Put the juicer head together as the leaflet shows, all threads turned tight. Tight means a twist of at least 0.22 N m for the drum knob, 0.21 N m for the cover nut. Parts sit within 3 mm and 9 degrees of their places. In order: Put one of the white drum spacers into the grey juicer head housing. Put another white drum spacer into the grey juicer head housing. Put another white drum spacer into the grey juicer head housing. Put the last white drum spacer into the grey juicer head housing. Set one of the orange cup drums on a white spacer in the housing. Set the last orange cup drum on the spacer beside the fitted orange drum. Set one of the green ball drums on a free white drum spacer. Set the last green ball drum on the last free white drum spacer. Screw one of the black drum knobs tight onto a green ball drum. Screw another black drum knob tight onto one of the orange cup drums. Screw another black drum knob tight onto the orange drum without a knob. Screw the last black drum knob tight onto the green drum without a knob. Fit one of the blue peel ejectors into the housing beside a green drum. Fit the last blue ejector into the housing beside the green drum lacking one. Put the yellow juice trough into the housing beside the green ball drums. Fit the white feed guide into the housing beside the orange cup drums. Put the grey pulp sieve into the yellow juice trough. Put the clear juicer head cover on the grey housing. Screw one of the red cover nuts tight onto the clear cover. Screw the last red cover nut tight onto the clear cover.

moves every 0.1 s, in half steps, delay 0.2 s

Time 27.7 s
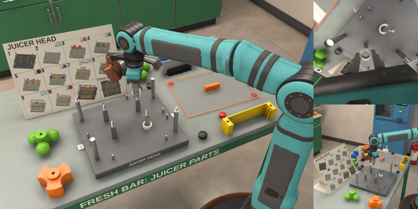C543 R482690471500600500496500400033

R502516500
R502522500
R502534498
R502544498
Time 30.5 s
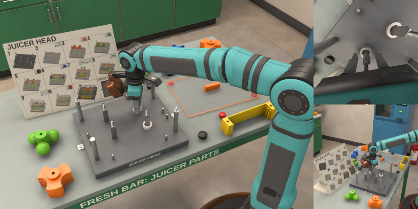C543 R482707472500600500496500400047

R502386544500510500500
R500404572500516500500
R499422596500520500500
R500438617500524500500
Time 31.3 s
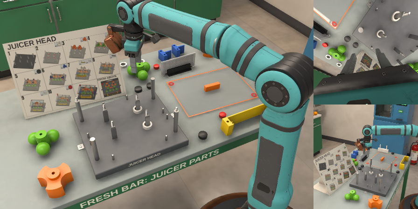C543 R481674495500600500479499402057

R501458636500528500500
R501470632500528500500
R500488624502526499500
R500522608502522499500
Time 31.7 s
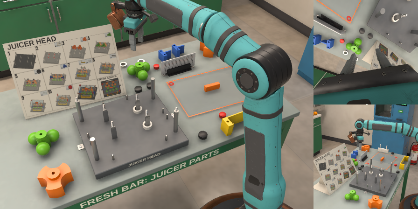C543 R481667520500600500461500408057

R501556592502518499500
R501590575500516500500
R502612564500514500500
R502626558500512500500
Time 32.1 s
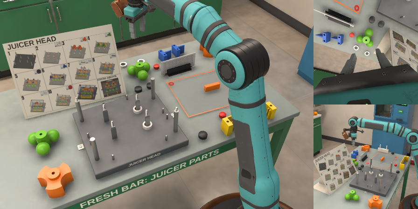C543 R481669541500600500448500414057

R501630555502512499500
R499628552502510499500
R501620549503510500500
R501600542501508502500
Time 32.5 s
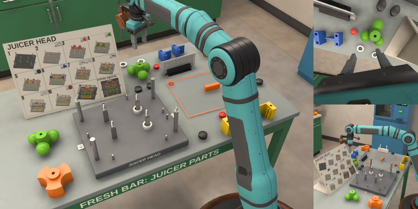C543 R481691553500600499441500419057

R503576530501508502500
R502546519
R502522509
R500506503
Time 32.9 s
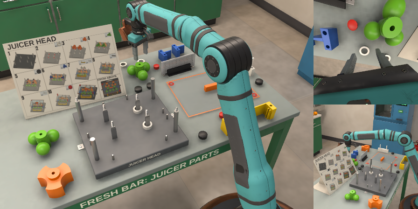C543 R481711561500600500437500423057

R500500500
hold
hold
hold
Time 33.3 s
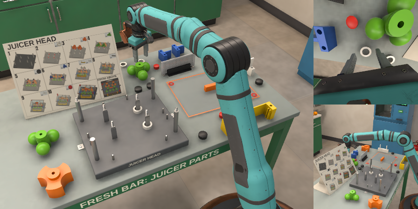C543 R481714562500600500436500423057

R500506500
R500516500
R500524500
R502522499
R502514499
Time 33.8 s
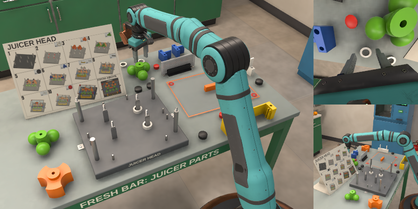C543 R480716562500600500436500423057

R502508499500500500462
hold
hold
R500498497
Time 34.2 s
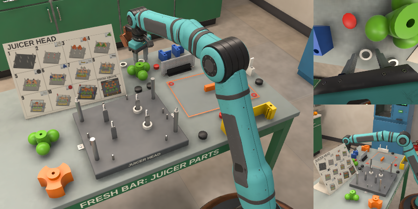C543 R480720562500600500436500423043

hold
R500494497
R502486496
R499468490
R497444481
